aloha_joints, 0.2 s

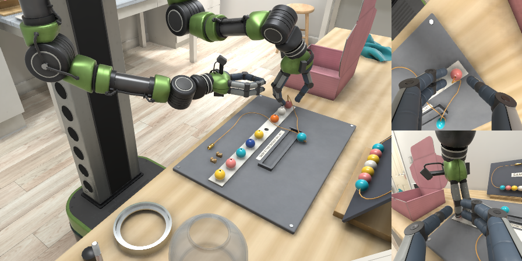R joints -41 -7 83 111 -34 -25, 470 170 86, 84 54 0, 54 -84 0, 14, tips 0 -16 145, 12 15 146, -12 15 146. L joints -7 7 98 -31 -80 -128, 552 221 39, 0 -1 -100, 68 73 -1, 34, tips 0 26 145, 12 -25 147, -12 -25 147. Torso joints 648. Base. Camera 824 -615 523, -49 65 -59, 80 60 0
[-0.119, 0.126, 1.703, -0.549, -1.398, -2.226, 0.27, 0.000, 0.026, 0.145, 0.012, -0.025, 0.147, -0.012, -0.025, 0.147, -0.721, -0.116, 1.450, 1.936, -0.594, -0.435, 0.11, 0.000, -0.016, 0.145, 0.012, 0.015, 0.146, -0.012, 0.015, 0.146, 0.648, 0.000, 0.000, 0.000]

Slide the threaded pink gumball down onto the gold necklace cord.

[-0.122, 0.121, 1.672, -0.562, -1.379, -2.189, 0.27, 0.000, 0.026, 0.145, 0.012, -0.025, 0.147, -0.012, -0.025, 0.147, -0.721, -0.116, 1.450, 1.937, -0.594, -0.435, 0.11, 0.000, -0.016, 0.145, 0.012, 0.016, 0.146, -0.012, 0.015, 0.146, 0.648, 0.000, 0.000, 0.000]
